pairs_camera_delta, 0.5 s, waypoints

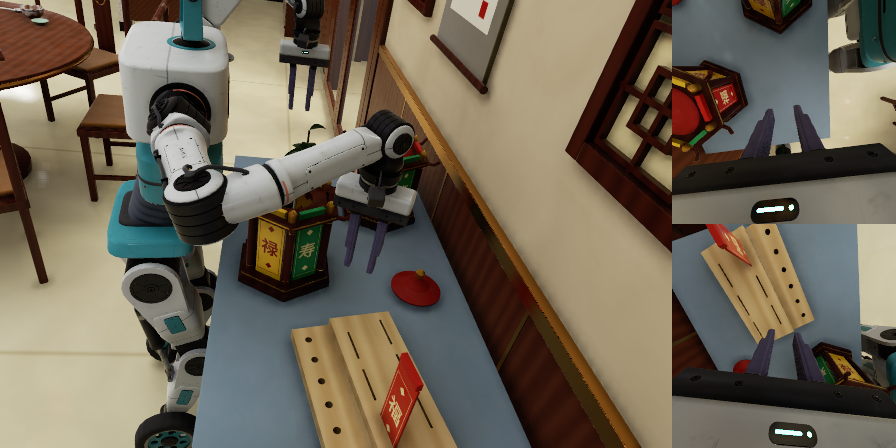R 45 69 882, -15 80 58, -94 -29 17, 32. L -103 -332 1328, -14 81 57, -99 -6 -16, 35. Base. Camera 834, 15 -81 -57

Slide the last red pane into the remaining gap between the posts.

R: position x=+79 y=+136 z=-132 rotation rx=+4.4 ry=-27.2 rz=-19.7 | base forward=+0 left=+0 turn_left=+0.0
